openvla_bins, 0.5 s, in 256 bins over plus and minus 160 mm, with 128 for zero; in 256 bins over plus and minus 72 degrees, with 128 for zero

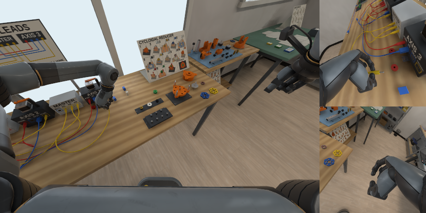R 403 -57 395, -25 61 75, 89 -17 43, 6, tips 17 30 107, 25 62 109, 6 44 75, -13 40 66. L -314 -9 646, 1 42 91, 60 -73 33, 0, tips 16 -34 107, 25 -54 109, 6 -45 64, -14 -43 57. Base. Camera 557, 0 -62 -78

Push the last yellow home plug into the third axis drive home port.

128 128 128 128 128 128 16 128 128 128 128 128 128 128 128 128 128 128 128 127 128 129 129 128 128 1 128 132 130 128 124 131 128 128 127 128 128 128 128 128 128
